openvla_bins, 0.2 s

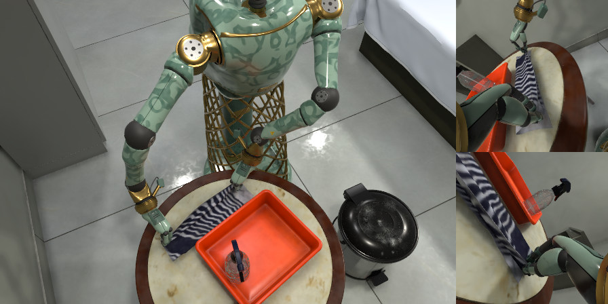R -185 261 1134, 1 77 64, 65 48 -59, 0, tips 13 36 105, 18 44 106, 3 40 106. L 33 102 1226, 1 45 89, 51 -77 38, 0, tips 15 -35 105, 17 -45 106, 4 -37 105. Camera 1607, -4 -55 -83

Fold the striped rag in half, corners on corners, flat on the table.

128 123 118 128 128 128 2 128 128 128 128 128 128 128 128 128 129 123 118 128 128 128 0 128 128 128 128 128 128 128 128 128
